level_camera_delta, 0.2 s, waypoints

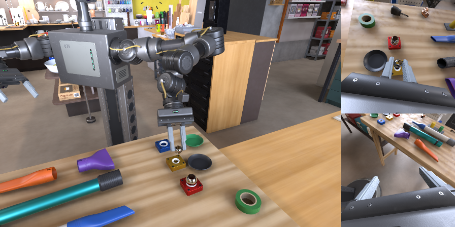R -565 302 705, 65 66 -38, -27 -26 -93, 110. L 22 387 503, 10 72 -69, -99 0 -14, 24. Camera 458, 0 47 88, 100 0 0

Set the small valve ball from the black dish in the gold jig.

R500500500 L493514502493495499494
